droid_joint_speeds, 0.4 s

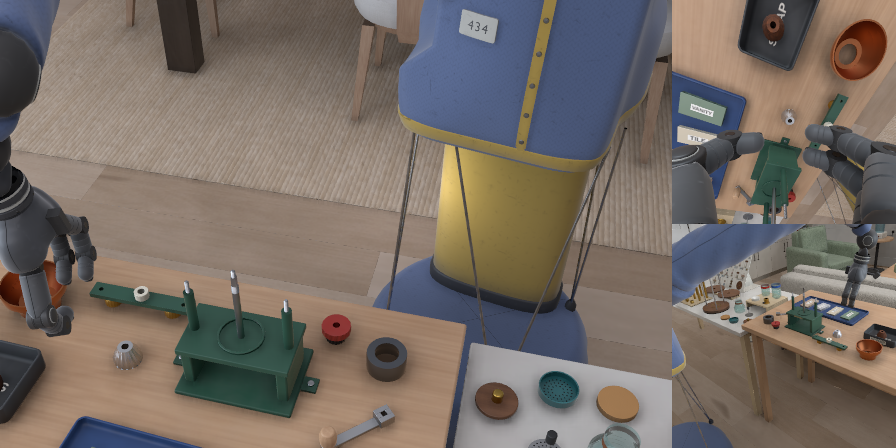R joints 125 38 -134 85 -73 38 -77, 828 -383 157, -13 12 -98, -89 -45 7, 45, tips 0 -35 159, 15 33 160, -15 34 160. Torso joints 526. Camera 1332 227 925, -68 -31 -67, -41 91 0

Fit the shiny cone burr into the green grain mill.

[0.12, -0.10, -0.08, 0.17, 0.02, -0.03, -0.49, 0.70, 0.000, 0.000, 0.000, 0.000, 0.000, 0.000, 0.000, 0.000, 0.000, 0.001]
